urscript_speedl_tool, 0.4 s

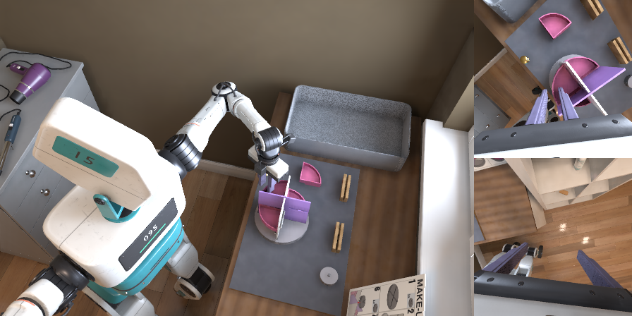R -216 1095 29, 0 100 0, -58 0 -81, 128. L 70 1262 739, 0 100 0, 70 0 -71, 28. Base. Camera 1418, -2 83 56, 100 2 0

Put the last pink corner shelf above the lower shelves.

speedl(in_tool([0.000, 0.000, 0.000, 0.00, 0.00, 0.00]), a=5) # right
rq_move(0) # right
speedl(in_tool([0.068, -0.015, -0.046, 0.00, 0.00, -0.56]), a=5) # left
rq_move(199) # left
set_base([0.000, 0.000, 0.000])
